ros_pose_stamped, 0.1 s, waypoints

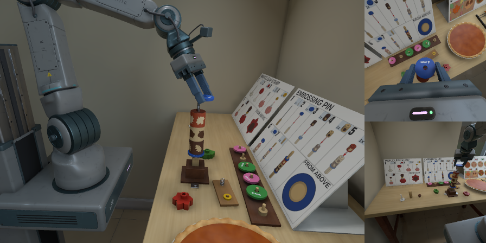R 433 14 273, 48 -22 -85, -43 -90 -1, 52. Camera 376 -569 409, 0 94 -34, 100 1 3
pose: {position: {x: 0.4329, y: 0.0138, z: 0.2729}, orientation: {x: 0.938, y: -0.211, z: 0.267, w: 0.057}}
gripper: {position: 0.0518}

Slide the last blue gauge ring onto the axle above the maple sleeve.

pose: {position: {x: 0.4163, y: 0.0324, z: 0.2617}, orientation: {x: 0.938, y: -0.215, z: 0.266, w: 0.059}}
gripper: {position: 0.0414}
